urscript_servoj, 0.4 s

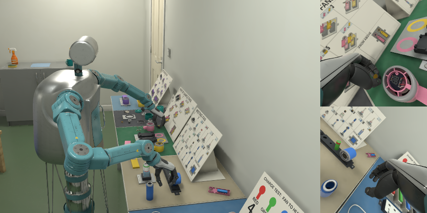R joints 47 66 -59 111 49 -52 34, 482 -301 133, 0 0 -100, 97 26 0, 28, tips 16 25 124, 24 68 125, 6 68 125. L joints 55 66 -89 42 153 -33 -74, 454 612 21, 0 0 -100, -99 17 0, 13, tips 15 -32 125, 24 -59 126, 7 -61 125. Torso joints 363. Base. Camera 440 -1494 920, 1 94 -34, 100 0 2
servoj([0.8290, 1.1465, -1.0246, 1.9443, 0.8500, -0.9117, 0.5933]) # right
rq_move(181) # right
set_thumb([0.016, 0.025, 0.124]) # right
set_index([0.024, 0.068, 0.125]) # right
set_middle([0.006, 0.068, 0.125]) # right
servoj([0.9648, 1.1550, -1.5569, 0.7336, 2.6705, -0.5767, -1.2828]) # left
rq_move(221) # left
set_thumb([0.015, -0.032, 0.125]) # left
set_index([0.024, -0.059, 0.126]) # left
set_middle([0.007, -0.061, 0.125]) # left
set_torso([0.363])
set_base([0.000, 0.000, 0.0000])

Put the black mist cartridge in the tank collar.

servoj([0.8294, 1.1476, -1.0241, 1.9454, 0.8510, -0.9119, 0.5933]) # right
rq_move(180) # right
set_index([0.024, 0.069, 0.125]) # right
servoj([1.1062, 1.3446, -1.5616, 1.0395, 2.3593, -0.5638, -0.9751]) # left
rq_move(255) # left
set_thumb([0.016, -0.039, 0.123]) # left
set_index([0.023, -0.055, 0.124]) # left
set_middle([0.006, -0.058, 0.124]) # left
